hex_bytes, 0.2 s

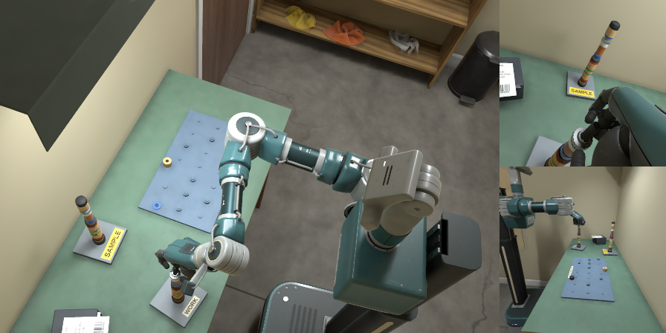R -78 1114 357, -15 97 -19, -79 0 61, 22, tips 16 21 107, 17 73 108, 7 44 74, -10 40 65, -21 39 59. Camera 1332, 8 85 52, 100 -10 0

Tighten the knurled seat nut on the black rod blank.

8117ED8058217FF785BC180080080080080080080080080080180F814800800800
